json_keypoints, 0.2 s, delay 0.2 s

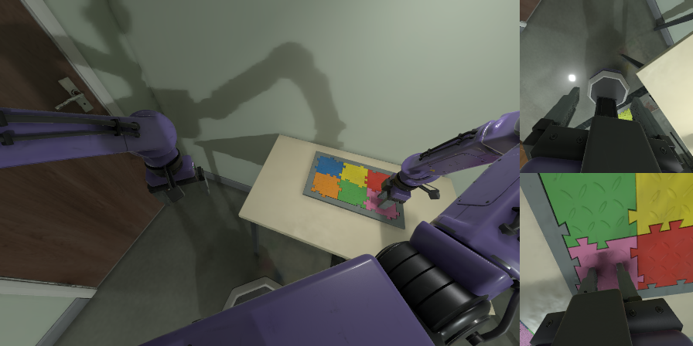R 283 -593 22, 0 0 -100, 76 -65 0, 37. L 414 91 227, 0 0 -100, 0 -100 0, 94. Base. Camera 121 -23 639, 58 -19 -79, -31 -95 0
{"right": {"points": [283.1, -593.4, 142.2, 261.5, -574.8, 22.2, 304.6, -611.9, 22.2]}, "left": {"points": [413.8, 90.5, 346.7, 413.8, 33.5, 226.7, 413.8, 147.5, 226.7]}, "base": [0.0, 0.0, 0.000]}

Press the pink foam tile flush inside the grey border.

{"right": {"points": [304.4, -561.7, 176.9, 261.2, -524.6, 56.9, 347.5, -598.8, 56.8]}, "left": {"points": [414.2, 89.9, 346.9, 414.2, 32.9, 226.8, 414.2, 146.9, 226.9]}}
